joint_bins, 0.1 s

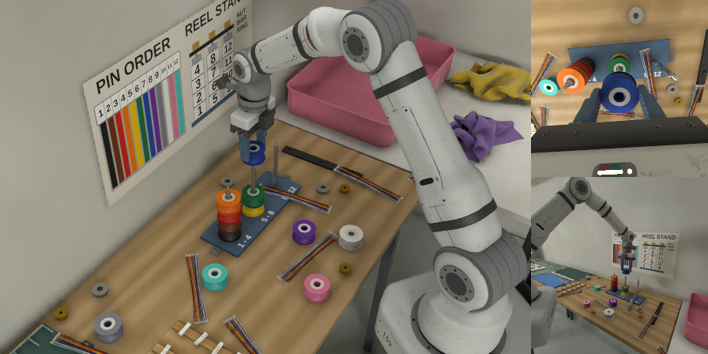R joints 72 38 91 0 51 -18, 242 -560 985, 0 0 -100, -81 -59 0, 54. Torso joints 549. Base. Camera 627 495 1896, -27 -70 -66, -93 36 1

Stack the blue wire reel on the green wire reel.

128 131 129 128 124 128 117 128 128 128 128
